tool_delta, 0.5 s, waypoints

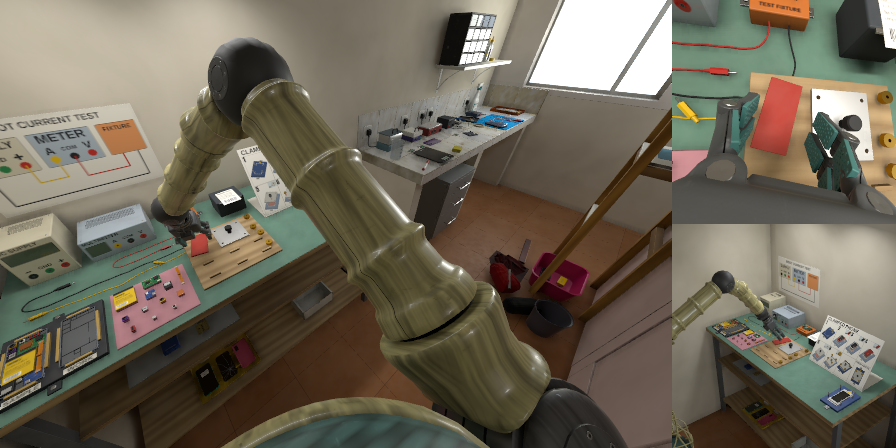R -509 567 643, -24 85 48, 89 -1 45, 71. Base. Camera 635, 0 62 78, 100 0 0

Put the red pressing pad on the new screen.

R506494541500501501500 B500500500
